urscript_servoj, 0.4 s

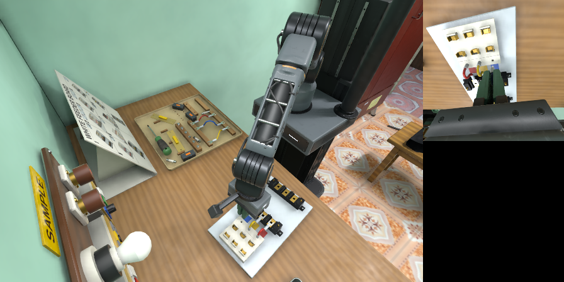R joints -27 46 81 1 53 20, 537 249 890, -1 1 -100, 11 -99 -1, 5. Torso joints 498. Base. Camera 796 447 1484, -41 -56 -72, -81 58 0
servoj([-0.4780, 0.8023, 1.4219, 0.0132, 0.9218, 0.3551])
rq_move(242)
set_torso([0.498])
set_base([0.000, 0.000, 0.0000])

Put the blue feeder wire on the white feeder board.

servoj([-0.4776, 0.8456, 1.4161, 0.0133, 0.8846, 0.3541])
rq_move(243)
set_base([0.000, 0.000, 0.0003])
